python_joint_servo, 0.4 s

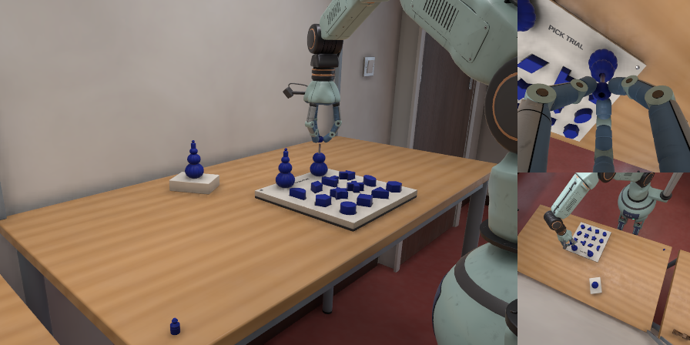R joints 29 46 63 5 64 57, 547 -305 128, 1 1 -100, 5 -100 -1, 16, tips 0 -17 146, 12 7 146, -14 8 147. Torso joints 276. Base. Camera -130 612 365, 67 -68 -29, -71 -70 0
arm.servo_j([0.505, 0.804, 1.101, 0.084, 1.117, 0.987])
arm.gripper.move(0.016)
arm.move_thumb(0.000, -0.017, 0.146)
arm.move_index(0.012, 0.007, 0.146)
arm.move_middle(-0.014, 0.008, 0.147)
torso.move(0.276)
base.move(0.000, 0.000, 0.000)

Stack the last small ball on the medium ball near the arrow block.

arm.servo_j([0.503, 0.827, 1.113, 0.086, 1.083, 0.984])
arm.gripper.move(0.001)
arm.move_thumb(0.000, -0.010, 0.143)
arm.move_index(0.003, 0.002, 0.141)
arm.move_middle(-0.004, 0.003, 0.142)
